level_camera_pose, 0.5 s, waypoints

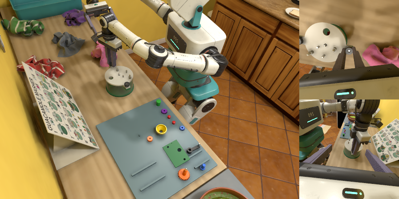R -199 651 1073, 49 43 -76, -84 0 -54, 128. L -169 784 947, 0 100 0, -79 0 61, 25. Base. Camera 893, 4 75 66, 100 -6 0
R450663518549543424416500446128 L458696487500600500421500561025 B500500500

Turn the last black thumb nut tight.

L458696487500600500512500599000
